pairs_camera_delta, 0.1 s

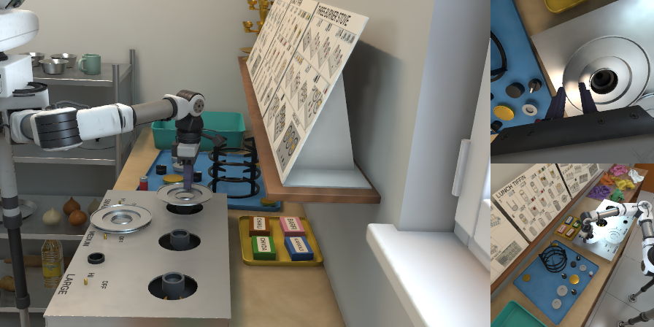R -157 52 1498, -5 94 34, -5 34 -94, 26. Base. Camera 667, 5 -94 -33

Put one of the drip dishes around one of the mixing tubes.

position x=-1 y=+19 z=+5 rotation rx=-0.4 ry=+0.0 rz=-0.1 grip=-25
